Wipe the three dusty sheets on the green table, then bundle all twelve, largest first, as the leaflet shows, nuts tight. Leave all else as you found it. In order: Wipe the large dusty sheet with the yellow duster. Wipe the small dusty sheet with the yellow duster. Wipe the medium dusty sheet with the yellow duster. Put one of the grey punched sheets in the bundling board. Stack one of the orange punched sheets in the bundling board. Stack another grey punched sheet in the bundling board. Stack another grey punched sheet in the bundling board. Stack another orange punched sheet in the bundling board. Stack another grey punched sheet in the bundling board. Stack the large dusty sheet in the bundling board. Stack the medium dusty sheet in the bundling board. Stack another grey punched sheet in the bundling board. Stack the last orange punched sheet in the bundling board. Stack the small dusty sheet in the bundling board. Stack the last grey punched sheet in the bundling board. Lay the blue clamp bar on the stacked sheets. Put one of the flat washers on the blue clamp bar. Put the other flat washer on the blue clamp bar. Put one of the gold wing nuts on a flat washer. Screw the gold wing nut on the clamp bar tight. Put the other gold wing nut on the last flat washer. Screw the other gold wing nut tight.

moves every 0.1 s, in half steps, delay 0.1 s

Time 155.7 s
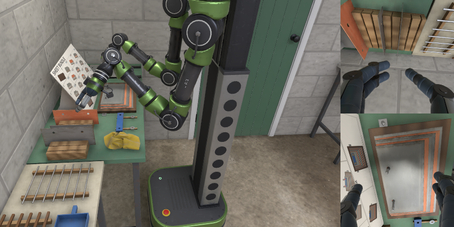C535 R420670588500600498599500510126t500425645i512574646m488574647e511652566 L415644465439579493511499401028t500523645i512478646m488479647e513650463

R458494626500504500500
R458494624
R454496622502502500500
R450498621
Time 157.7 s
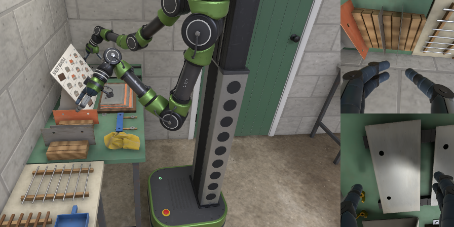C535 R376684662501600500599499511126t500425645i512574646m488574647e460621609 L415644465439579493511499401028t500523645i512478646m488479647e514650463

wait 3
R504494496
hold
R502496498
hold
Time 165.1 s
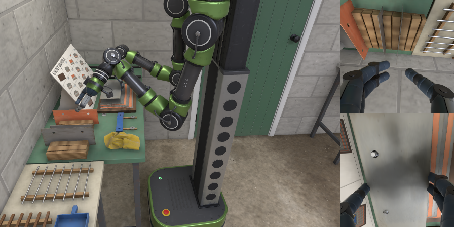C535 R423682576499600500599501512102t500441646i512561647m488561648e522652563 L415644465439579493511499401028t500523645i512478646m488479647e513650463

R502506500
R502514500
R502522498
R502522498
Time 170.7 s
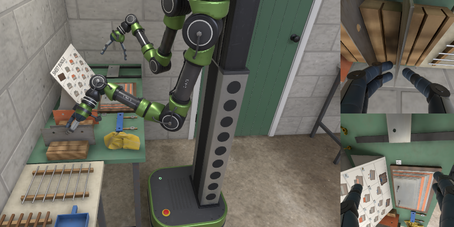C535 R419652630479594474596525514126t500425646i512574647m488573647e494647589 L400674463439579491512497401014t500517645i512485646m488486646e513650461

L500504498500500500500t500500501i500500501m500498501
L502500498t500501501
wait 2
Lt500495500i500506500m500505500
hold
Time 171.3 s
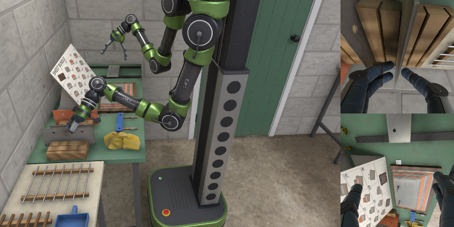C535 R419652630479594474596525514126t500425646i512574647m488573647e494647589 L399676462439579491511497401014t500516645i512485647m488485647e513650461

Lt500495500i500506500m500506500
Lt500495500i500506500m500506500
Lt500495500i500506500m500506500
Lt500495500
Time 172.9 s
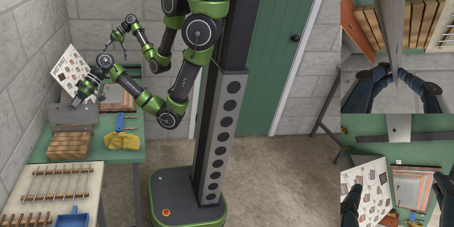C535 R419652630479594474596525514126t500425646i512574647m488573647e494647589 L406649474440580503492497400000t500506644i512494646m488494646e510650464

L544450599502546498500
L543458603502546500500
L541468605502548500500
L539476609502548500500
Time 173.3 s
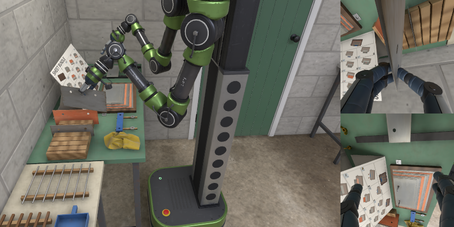C535 R419652630479594474596525514126t500425646i512574647m488573647e494647589 L413641492443580519465497406000t500506644i512494646m488494646e512650466

L537482611502548498500
L537490613502548498500
L536496615502548500500
L534504616504546500500
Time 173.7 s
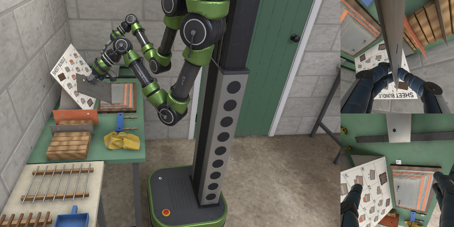C535 R419652630479594474596525514126t500425646i512574647m488573647e494647589 L419639509451581532443498418000t500506644i512494646m488494646e512649469

L532510618504546500500
L530516620504546500500
L530522620502548500500
L528526620502548500500
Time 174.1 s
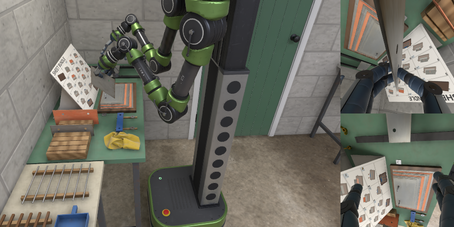C535 R419652630479594474596525514126t500425646i512574647m488573647e494647589 L425641533463580547421499439000t500506644i512494646m488494646e512649472

L526532620504548500500
L522536621504548500500
L520540619504546502500
L520544617504546502500
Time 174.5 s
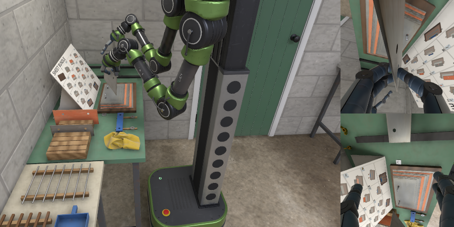C535 R419652630479594474596525514126t500425646i512574647m488573647e494647589 L429647554479580556407500464000t500506644i512494646m488494646e511647477

L517554603504540502500
L511566583502530502500
L507574556502520502500
L503574534t500472482i500527484m500526485
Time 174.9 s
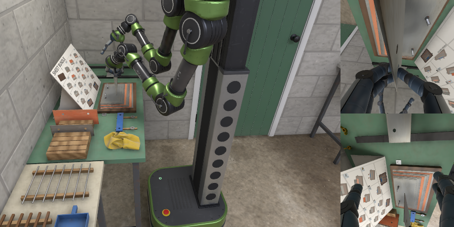C535 R419652630479594474596525514126t500425646i512574647m488573647e494647589 L432657572491579560401500486000t500506644i512494646m488494646e509646481

L501560516
L500536506
hold
L502502498
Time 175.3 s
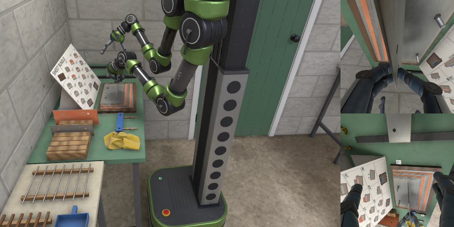C535 R419652630479594474596525514126t500425646i512574647m488573647e495647589 L432666575493579561401500489000t500506644i512494646m488494646e509646481

hold
hold
L500498496501506492500
L496502494503512484500
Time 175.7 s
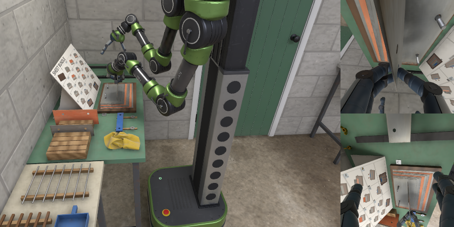C535 R419652630479594474596525514126t500425646i512574647m488573647e495647589 L432667575493579561401500489000t500506644i512494646m488494646e510646481

L490508495504518474500
L483510493503518468500
L473508494505510461500
L463504493505498457500
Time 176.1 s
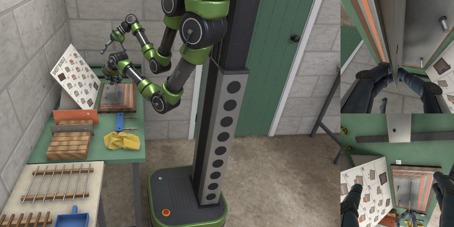C535 R419652630479594474596525514126t500425646i512574647m488573647e494647589 L430669575511577562401516498000t500506644i512494646m488494646e504644483

L457506493501488458500
L453510492497482458500
L453516492493478460500
L455522492489476463500
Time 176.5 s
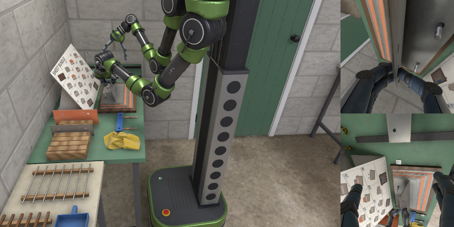C535 R419652630479594474596525514126t500425646i512574647m488573647e495647589 L423671574526572564409540492000t500506644i512494646m488494646e493638487

L457528493483474467500
L463532495480474472500
L472532496478478476500
L480526498480482482500
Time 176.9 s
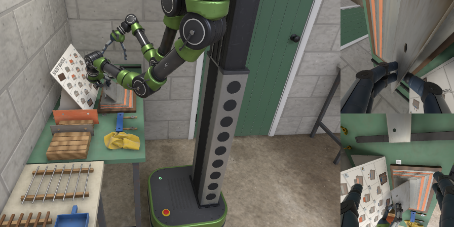C535 R419652630479594474596525514126t500425646i512574647m488573647e495647589 L415676573531572562421556475000t500507645i512494646m488495645e483630492

L490516499485490491500
L496508498492494497500
Lt500469479m500524486
hold
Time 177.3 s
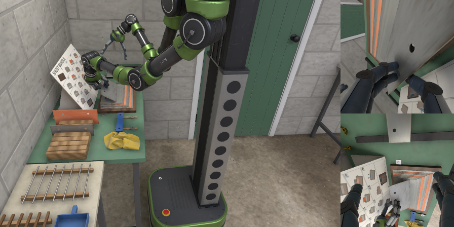C535 R419652630479594474596525514126t500425646i512574647m488573647e495647589 L413678573533574559427559466000t500509645i512495646m488495645e478624495

L502502498498500502500
hold
L502504498498502500500
L504506498500504496500
L506510498499506490500
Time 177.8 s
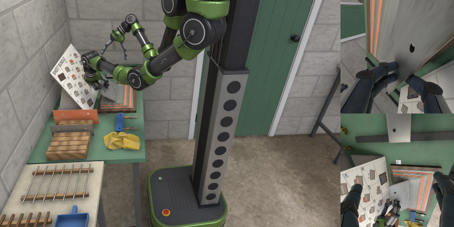C535 R419652630479594474596525514126t500425646i512574647m488573647e495647589 L413678573534574558427560467000t500509645i512495646m488495645e478623496

L508512497499506488500
L506514498499506486500
L504514498501504486500
L502514496501502486500
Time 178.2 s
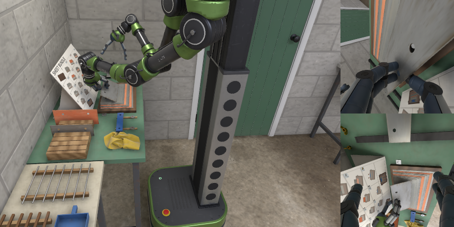C535 R419652630479594474596525514126t500425646i512574647m488573647e495647589 L414680573542570558431566470000t500509645i512495646m488495645e474619497

L502510498501500488500m500523487
L504508498499500490500
hold
L504502498
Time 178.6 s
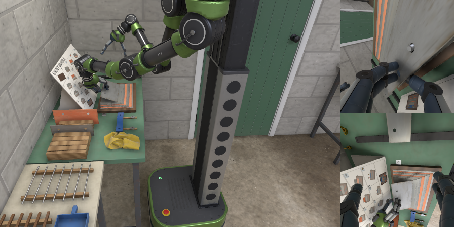C535 R419652630479594474596525514126t500425646i512574647m488573647e495647589 L414682573548566558437572471000t500509645i512494646m488495645e469613499

hold
hold
hold
L506504500498500504500t500483491i500514494m500512495
L506506500499500508500t500500499i500501500m500501500
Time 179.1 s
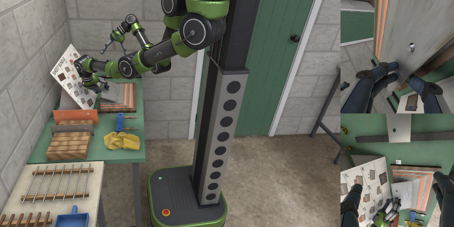C535 R419652630479594474596525514126t500425646i512574647m488573647e495647589 L414682573548565558438572471000t500509645i512494646m488495645e468612499

L500506498497500516500t500501500i500499500m500498500
L490502495498500526500t500501500i500497500m500496500
L483494491496500530500t500501499i500496500m500495500
L481482492496500530500t500506499i500492500m500491501
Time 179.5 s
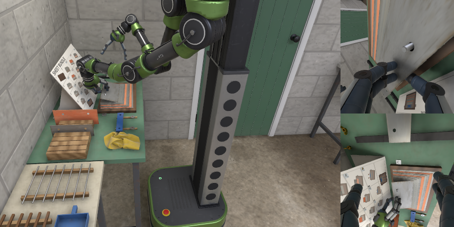C535 R419652630479594474596525514126t500425646i512574647m488573647e495647589 L413684573542570557431566470004t500513646i512490647m488493645e471616498

L487448491498500520500t500512499i500486499m500487501
L493418489499496512500t500512499m500488501
L498412472495486510500t500509499i500493500
L498430450491474513500t500501500
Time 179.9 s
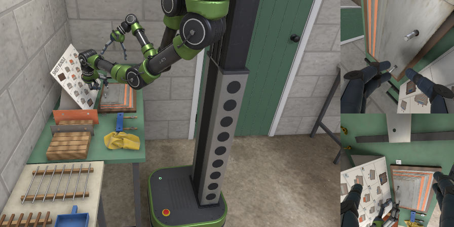C535 R419652630479594474596525514126t500425646i512574647m488573647e495647589 L410674571532576557424556468028t500525645i512478646m488481646e476622496

L499454436489466515500t500497500
L496472428487462515500
L496482426487460515500
L494486426487460515500
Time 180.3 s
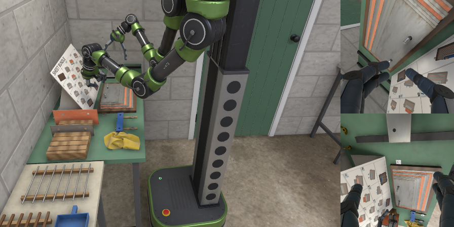C535 R419652630479594474596525514126t500425646i512574647m488573647e495647589 L409667561514582556428547449029t500524645i512478647m488479646e482630491

L494488426487460517500
L494488428485460517500
L496486426485460517500
L496486428485460517500
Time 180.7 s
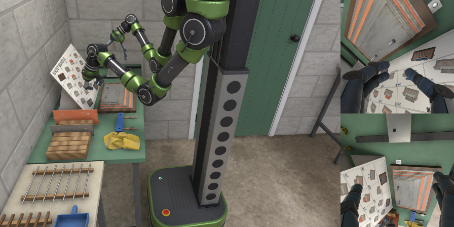C535 R419652630479594474596525514126t500425646i512574647m488573647e495647589 L407665548492586550438535430028t500523645i512478647m488479646e489636486

L494486428487462517500
L494488428487462517500
L494488428485460517500
L494486428485460517500
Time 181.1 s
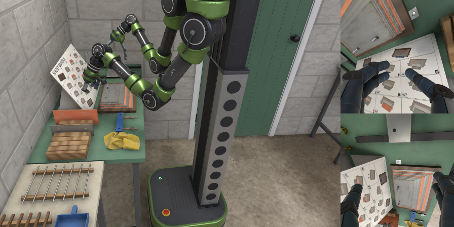C535 R419652630479594474596525514126t500425646i512574647m488573647e495647589 L405663537475588541451525416028t500523645i512478647m488479646e494640482

L494488430485460517500
L494488430487460517500
L494488428485460517500
L494488428485460517500
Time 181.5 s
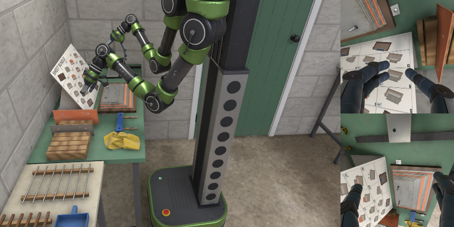C535 R419652630479594474596525514126t500425646i512574647m488573647e495647589 L403661523456587524474513404028t500523645i512478647m488479646e497642481

L492486428485460517500
L494488430487460517500
L492492430487460517500
L495502434487462515500
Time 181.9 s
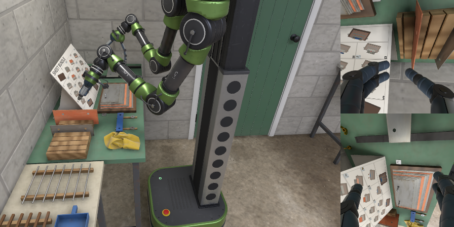C535 R419652630479594474596525514126t500425646i512574647m488573647e494647589 L401659511444583505496504400028t500523645i512478647m488479646e499643479

L496524450491472511500
L498544472495484506500
L501540488
hold
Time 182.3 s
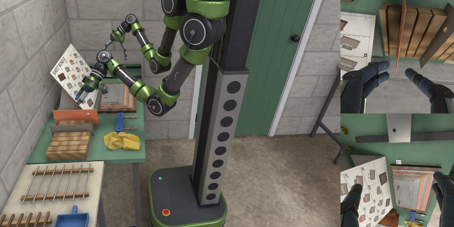C535 R419652630479594474596525514126t500425646i512574647m488573647e495647589 L400662503439579493511499401028t500523645i512478647m488479646e500644478

hold
hold
hold
L494516497t500496500i500505500m500504500
L486534495
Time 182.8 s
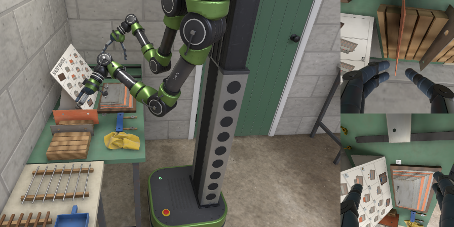C535 R419652630479594474596525514126t500425646i512574647m488573647e495647589 L400665503439579492512499401028t500523645i512478647m488479646e501644478

L479548494502500502500t500496500i500505500m500504500
L477550494504500502500t500496500i500504500m500504500
L477548494t500497499i500503499m500502499
L480544496504502500500t500489496i500509497m500509497
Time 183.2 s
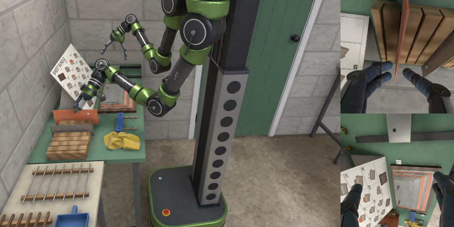C535 R419652630479594474596525514126t500425646i512574647m488573647e494647589 L396673502439579493512500401017t500518645i512483647m488483646e500644477

L488530495t500498499i500502499m500502499
L494514497t500492497i500506498m500506498
Lt500502501i500499501m500498501
Lt500496499i500504499m500503499
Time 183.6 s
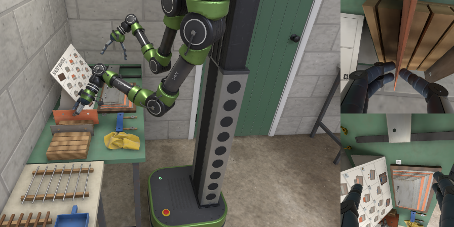C535 R419652630479594474596525514126t500425646i512574647m488573647e495647589 L393678501439579494511501401005t500511642i512489645m488489644e499644477

Lt500503502i500498501m500498501
Lt500505503i500496502m500497502
Lt500501503i500501502m500500502
Lt500498501m500502501
Lt500495500i500505500m500504500
Lt500495500i500505500m500505500
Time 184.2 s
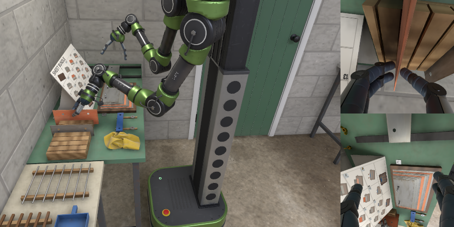C535 R419652630479594474596525514126t500425646i512574647m488573647e495647589 L393678501439579494511501401008t500513646i512489647m488488646e499644477

Lt500495500i500505500m500504500
Lt500495500i500505500m500504500
Lt500499499i500501499m500502500
Lt500487494i500511495m500509496
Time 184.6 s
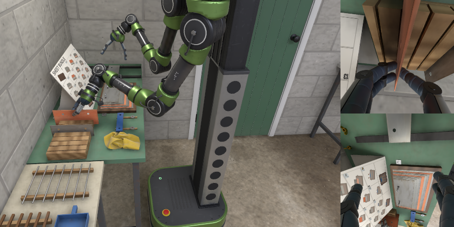C535 R419652630479594474596525514126t500425646i512574647m488573647e495647589 L393678502439579494511501401000t500509646i512492647m488492647e499644477

L502486498t500476485i500520489m500518490
L502460500t500468477i500527484m500525485
L504432500t500470478
L510410499500500502500t500470479i500527484
L532408497500508502500t500471480m500525486
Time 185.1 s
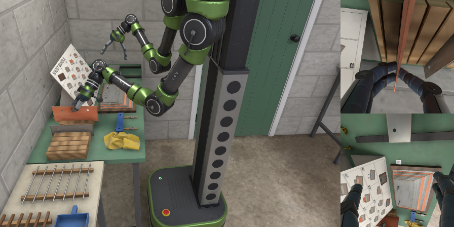C535 R419652630479594474596525514126t500425646i512574647m488573647e495647589 L393671502439579494511501401000t500506644i512493646m488493646e498643477

L566422495500520500500
L596444492498534498500
L610462495498542498500
L609472505498546500500
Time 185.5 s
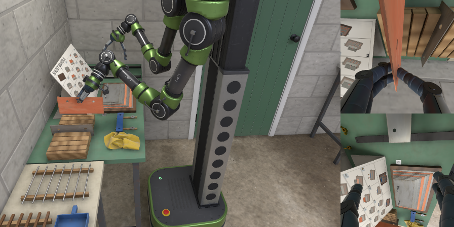C535 R419652630479594474596525514126t500425646i512574647m488573647e495647589 L404659501439579502498501400000t500505644i512493646m488493646e504646474

L604476519500546500500
L595478534500546500500
L588478545500546498500
L579480558500546498500
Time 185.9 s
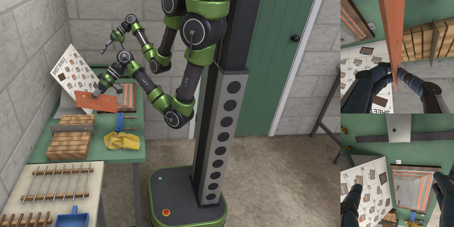C535 R419652630479594474596525514126t500425646i512574647m488573647e494647589 L420655504441579516474501403000t500505644i512493646m488493646e519651466

L570480566500546498500
L561482577500546500500
L553484584502546500500
L544486593502546500500
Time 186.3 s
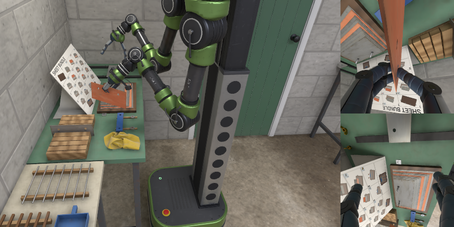C535 R419652630479594474596525514126t500425646i512574647m488573647e494647589 L434652518449580533446500416000t500505644i512493646m488493646e525652463

L534490598502548500500
L525492602502548500500
L517494603502548500500
L507498604502546500500
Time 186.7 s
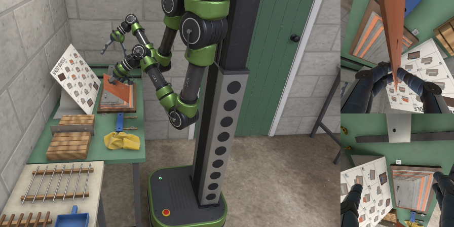C535 R419652630479594474596525514126t500425646i512574647m488573647e494647589 L439651535461580546425501434000t500505644i512493646m488493646e524652466

L497502605502546502500
L486506603502546502500
L478510600502546502500
L468514595502546502500
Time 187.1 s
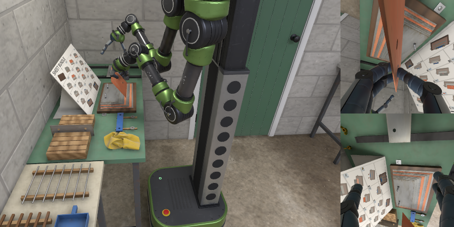C535 R419652630479594474596525514126t500425646i512574647m488573647e494647589 L439652554475580555410501457000t500505644i512493646m488493646e519650472

L457520590502546502500t500472481i500528483m500526485
L454532578502542502500
L461550563502532502500
L474566544502520502500
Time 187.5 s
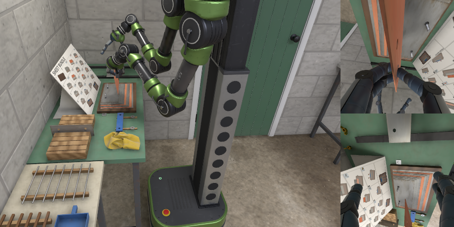C535 R419652630479594474596525514126t500425646i512574647m488573647e494647589 L432657570490579560402500482000t500506644i512493646m488493646e510647480

L486572527502510502500
L495560512
L498536504
hold
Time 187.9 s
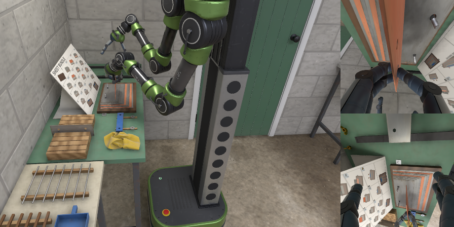C535 R419652630479594474596525514126t500425646i512574647m488573647e495647589 L430668575493579561401500489000t500506644i512493646m488493646e508646482

hold
hold
hold
L502502498500506494500
L498508500501512486500
